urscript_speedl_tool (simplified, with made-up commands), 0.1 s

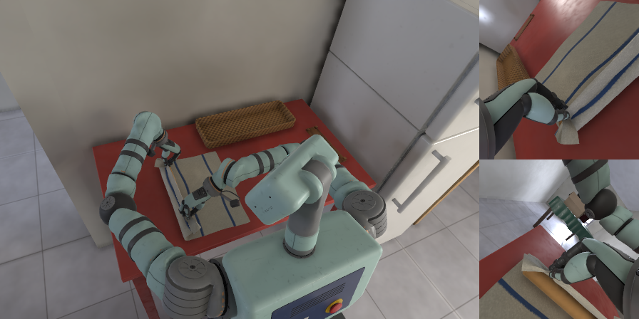R -76 882 517, -24 97 -11, -89 -26 -38, 0, tips 12 34 105, 18 40 105, 5 43 106. L -169 884 727, -23 97 -10, -89 -25 -39, 0, tips 12 -32 105, 18 -41 105, 4 -38 105. Base. Camera 947, 7 75 65, 100 -10 0

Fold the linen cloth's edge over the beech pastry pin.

right: speedl(in_tool([0.005, -0.131, -0.004, -0.47, 0.02, 0.01]), a=5)
right: rq_move(255)
right: set_thumb([0.000, 0.000, 0.000])
right: set_index([0.000, 0.000, 0.000])
right: set_middle([0.000, 0.000, 0.000])
left: speedl(in_tool([0.000, -0.122, -0.004, -0.49, 0.06, 0.01]), a=5)
left: rq_move(255)
left: set_thumb([0.000, 0.000, 0.000])
left: set_index([0.000, 0.000, 0.000])
left: set_middle([0.000, 0.000, 0.000])
set_base([0.000, 0.000, 0.00])
